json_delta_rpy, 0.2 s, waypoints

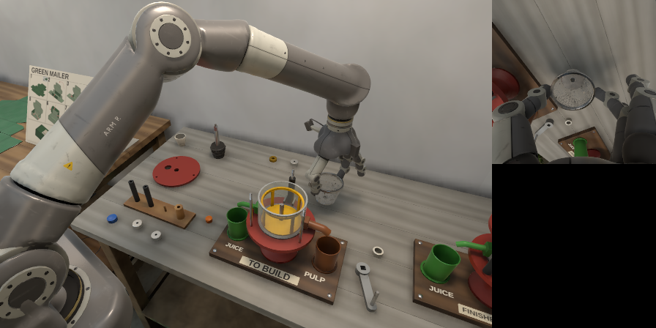R 714 -182 114, 2 -1 -100, 96 -27 2, 76, tips 0 -53 176, 30 100 174, 0 47 178, -30 100 174. Base. Camera 98 -404 658, 60 51 -61, 63 -77 -3

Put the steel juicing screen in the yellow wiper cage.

{"arm": {"position": {"x": 0.0, "y": 0.4, "z": 53.7}, "rotation": {"roll": 0.1, "pitch": 0.2, "yaw": 0.0}, "grip": 0.41, "thumb": {"thumb_x": 0.0, "thumb_y": 11.3, "thumb_z": -0.9}, "index": {"index_x": 0.0, "index_y": -1.7, "index_z": 0.6}, "middle": {"middle_x": 0.0, "middle_y": -15.5, "middle_z": -2.0}, "ring": {"ring_x": 0.0, "ring_y": -2.5, "ring_z": 0.6}}}
